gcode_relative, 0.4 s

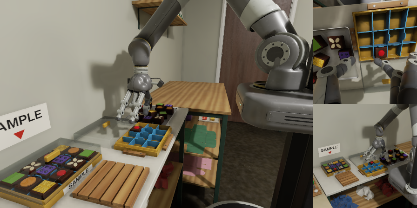R 544 -19 78, 1 3 -100, 13 99 3, 52, tips 0 -38 176, 30 120 161, 0 36 178, -30 122 159. Camera 241 657 336, 31 -91 -28, -95 -32 0

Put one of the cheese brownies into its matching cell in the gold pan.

G91 G1 X5.7 Y-103.9 Z-2.8 A0.2 B-0.1 C-18.1 S52.3
M100 (index) 0.0 3.3 -2.6
M100 (ring) 0.0 0.0 -0.9
